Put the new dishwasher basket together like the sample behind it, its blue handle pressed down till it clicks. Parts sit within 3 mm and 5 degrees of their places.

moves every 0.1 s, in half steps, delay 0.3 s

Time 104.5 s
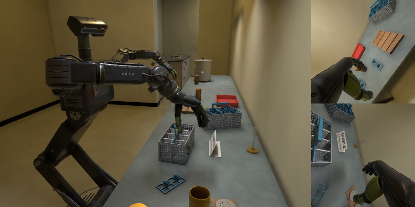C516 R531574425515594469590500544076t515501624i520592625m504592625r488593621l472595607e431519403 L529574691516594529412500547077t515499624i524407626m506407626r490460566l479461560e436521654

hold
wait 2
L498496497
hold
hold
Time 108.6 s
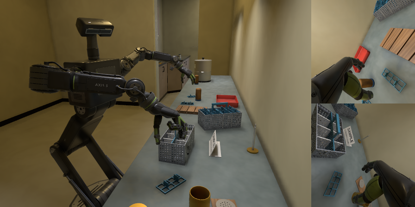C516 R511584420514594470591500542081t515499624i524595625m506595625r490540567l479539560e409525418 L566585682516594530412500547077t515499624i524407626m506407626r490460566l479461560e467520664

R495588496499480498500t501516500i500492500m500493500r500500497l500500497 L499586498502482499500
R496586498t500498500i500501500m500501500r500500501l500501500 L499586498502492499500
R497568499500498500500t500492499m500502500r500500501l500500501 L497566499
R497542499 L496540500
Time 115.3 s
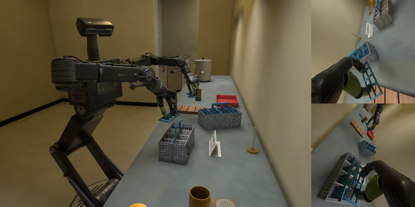C516 R514577476528594482552500585053t515512625i523580626m506580625r490543556l478542551e426520424 L563586603523597507468501595054t515487624i523419626m506419625r490458556l478458551e482533660

R500498551499492498500e529488525 L467484417498536497500
R498498524502496499500e514496512 L469484416500536496500e542548454
R496498505 L468482414500536493500e544540448
L467482413500536493500e544536444
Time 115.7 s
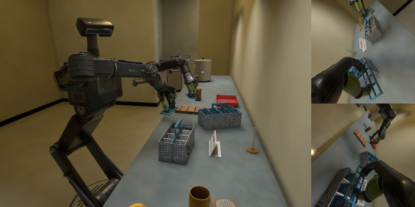C516 R515577498531594485542501591053t515512625i523580626m506580625r490543556l478542551e437517432 L557582584527596499495502600054t515487624i523419626m506419625r490458556l478458551e489551654

L468486419500534493500
L477488437499526494500
L484490461500516496500
L490494483499508498500
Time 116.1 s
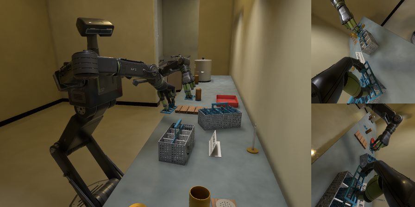C516 R515577501531594486540500591053t515512625i523580626m506580625r490543556l478542551e438516433 L551579565530595492523501597054t515487624i523419626m506419625r490458556l478458551e498560643

hold
L497498499
hold
R499506498499498498500
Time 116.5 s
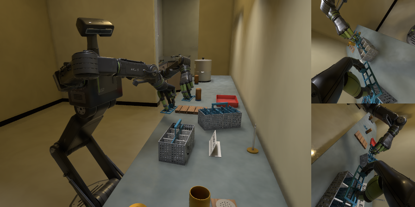C516 R515577501531594486540500591053t515512625i523580626m506580625r490543556l478542551e438516433 L547577555532594487536500593054t515487624i523419626m506419625r490458556l478458551e503563636

R504544495489494490500
R511582491481490483500
R519590489482488485500
R526572485488492488500e526534513 Lt502478497r499499500
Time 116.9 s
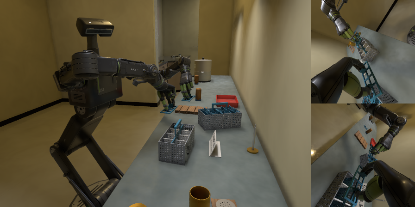C516 R515578501532594486540500592053t515512625i523580626m506580625r490543556l478542551e438517433 L547577555532594487536501593054t515487624i523419626m506419625r490458556l478458551e503563636

R515540491493496492500
R502510496
hold
hold
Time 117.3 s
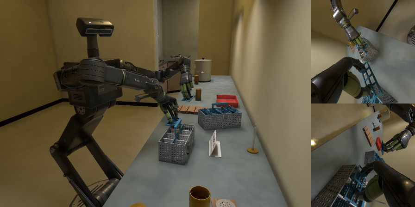C516 R520595498542588478533507594053t515512625i523580626m506580625r490543556l478542551e443523435 L547577555532594487536501593054t515487624i523419626m506419625r490458556l478458551e503563636

hold
hold
R500502500
R503508501500502500500
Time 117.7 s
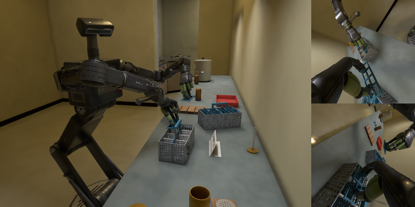C516 R521597498544587477533508594053t515512625i523580626m506580625r490543556l478542551e444524436 L547577555532594487536501593054t515487625i523419626m506419625r489457556l478458551e503563637

R501512502t500523496
R498514501
R496508505
R494502510501500502500
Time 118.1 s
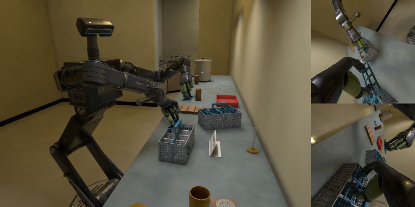C516 R522598498543587477534508594053t515512625i523580626m506580625r490543556l478542551e444525436 L547577555532594487536501593054t515487625i523419626m506419625r489457556l478458551e503563636

R497502506503500510500
R502506499507502517500
R502508496511502514500
R502508496512500509500
